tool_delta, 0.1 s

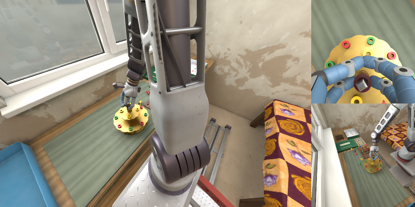R -175 437 419, -38 91 -16, -39 0 92, 0, tips 18 -4 141, 18 5 143, -18 16 145, -18 -18 146. Base. Head -53 45. Camera 623, 0 71 71, 100 0 0

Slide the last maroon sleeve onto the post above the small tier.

R498501502500500500500t500498500i500499499m500491497r500511496 B500500500
